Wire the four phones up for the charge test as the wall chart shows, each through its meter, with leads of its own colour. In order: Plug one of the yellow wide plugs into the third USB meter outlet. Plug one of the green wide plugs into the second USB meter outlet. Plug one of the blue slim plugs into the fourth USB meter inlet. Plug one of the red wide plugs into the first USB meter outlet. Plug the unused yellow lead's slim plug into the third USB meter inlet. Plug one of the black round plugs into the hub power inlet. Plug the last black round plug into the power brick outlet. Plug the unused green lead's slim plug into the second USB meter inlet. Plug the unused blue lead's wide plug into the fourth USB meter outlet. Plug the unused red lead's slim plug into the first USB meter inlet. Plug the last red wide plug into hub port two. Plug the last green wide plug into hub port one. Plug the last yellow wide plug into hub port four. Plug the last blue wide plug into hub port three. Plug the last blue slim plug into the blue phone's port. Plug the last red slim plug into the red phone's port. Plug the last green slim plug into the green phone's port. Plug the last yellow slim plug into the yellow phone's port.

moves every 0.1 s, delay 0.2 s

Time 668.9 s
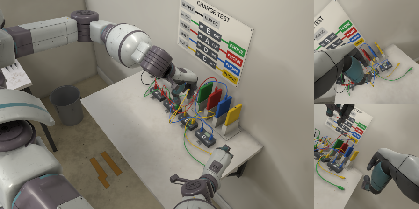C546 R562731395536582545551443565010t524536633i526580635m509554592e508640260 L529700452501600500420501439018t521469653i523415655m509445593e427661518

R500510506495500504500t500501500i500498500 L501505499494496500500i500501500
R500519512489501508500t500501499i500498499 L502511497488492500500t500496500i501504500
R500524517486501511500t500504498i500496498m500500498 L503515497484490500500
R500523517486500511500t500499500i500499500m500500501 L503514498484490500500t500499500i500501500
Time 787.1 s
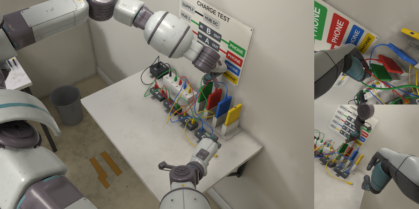C546 R554732407536582545551442564010t524536633i526580635m509554592e510650265 L561717500475590535419501441000t525457653i525430656m509444579e451624500

hold
hold
hold
hold
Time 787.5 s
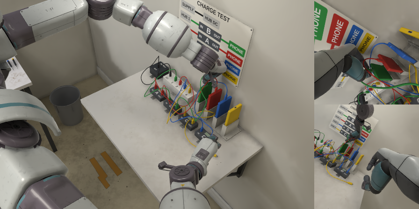C546 R553732407536582545551442564010t524536633i526580635m509554592e510650265 L560717501477590536417501444000t525457653i525430656m509444579e450623501

L499504500
hold
L500504500500498500500
L500505500500496500500
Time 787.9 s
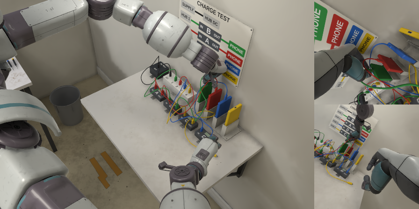C546 R553732407536582545551442564010t524536633i526580635m509554592e510650264 L560717500477590536417501444000t525457653i525430656m509444579e450623501

L500505499500500500500
L499505499500504501500
L499506500500502501500
L499506500500498500500
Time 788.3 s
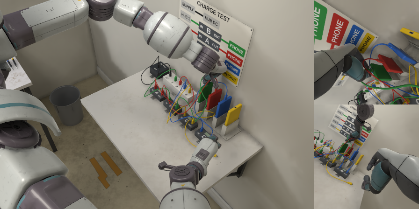C546 R554732407536582545551442564010t524536633i526580635m509554592e510650265 L561717500476590536418501443000t525457653i525430656m509444579e450624501

L500506500
L500507500
hold
hold
